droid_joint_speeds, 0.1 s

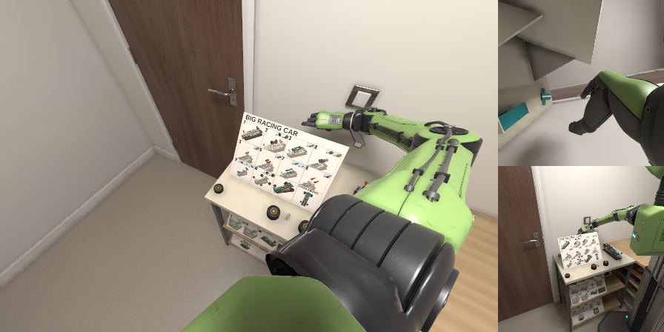R joints -26 79 55 53 25, 433 -636 216, 70 -21 -68, 53 79 30, 40, tips 15 9 124, 15 84 125, 6 43 74, -10 40 66. Torso joints 781. Base. Head -38 52. Camera 109 -47 729, 48 -38 -79, -61 -79 0

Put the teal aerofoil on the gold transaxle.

[0.00, 0.01, -0.01, 0.01, 0.01, 0.59, 0.000, 0.000, 0.000, 0.000, 0.000, 0.000, 0.000, 0.000, 0.000, 0.000, 0.000, 0.000, -0.103, 0.000, 0.000, 0.00, 0.00, 0.00]
